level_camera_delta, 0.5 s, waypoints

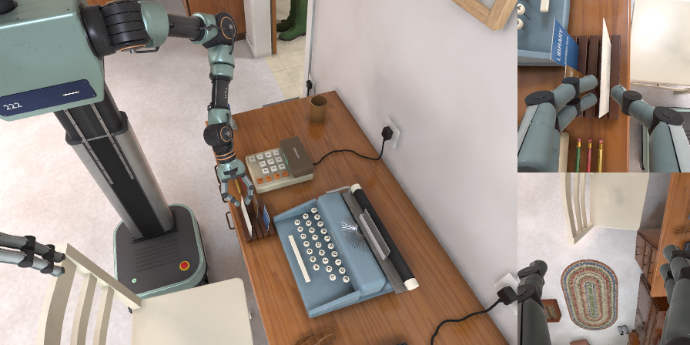R -398 477 199, 0 100 0, 96 0 28, 126, tips 0 -75 146, 12 74 147, -12 74 147. L -109 976 655, 25 83 -50, -95 12 -28, 16, tips 0 17 145, 12 -16 147, -12 -16 147. Camera 1068, -4 78 62, 100 5 0

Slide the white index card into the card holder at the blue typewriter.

R500500500500500500500 L498520507500500500501t500500500i500500500m500500500
